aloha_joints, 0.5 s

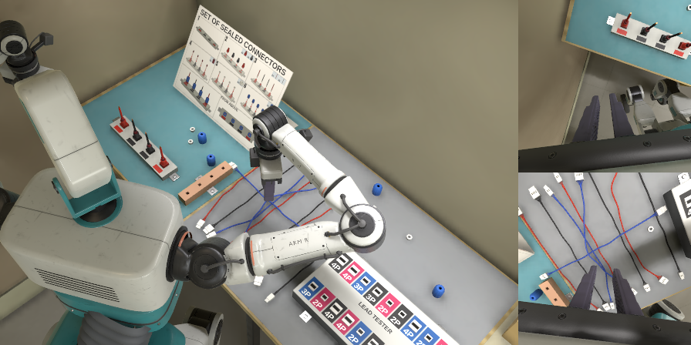R joints 130 68 -110 125 -68 95 -55, 343 -286 129, 0 1 -100, -94 -34 -1, 31. L joints 113 64 -79 110 111 -115 46, 371 315 208, 0 0 -100, -10 -100 0, 20. Torso joints 247. Base. Camera -412 -464 1278, 57 15 -81, 26 -97 0
[1.970, 1.125, -1.385, 1.917, 1.944, -2.010, 0.794, 0.16, 2.270, 1.184, -1.928, 2.176, -1.195, 1.665, -0.956, 0.24, 0.247, 0.000, 0.000, 0.000]

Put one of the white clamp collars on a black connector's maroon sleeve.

[1.970, 1.125, -1.385, 1.918, 1.943, -2.010, 0.795, 0.16, 2.257, 1.628, -1.936, 2.273, -1.389, 1.842, -1.243, 0.24, 0.247, 0.000, 0.000, 0.000]
